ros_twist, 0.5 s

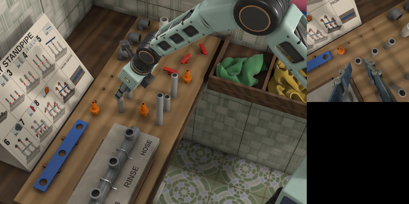R 661 105 138, 41 1 -91, 3 -100 0, 38. Base. Camera 36 708 1156, 40 -48 -78, -77 -64 0

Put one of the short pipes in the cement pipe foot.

twist: {linear: {x: 0.005, y: 0.006, z: -0.005}, angular: {x: 0.00, y: 0.00, z: 0.00}}
gripper: {position: 0.038}
cmd_vel: {linear: {x: 0.000, y: 0.000}, angular: {z: 0.000}}
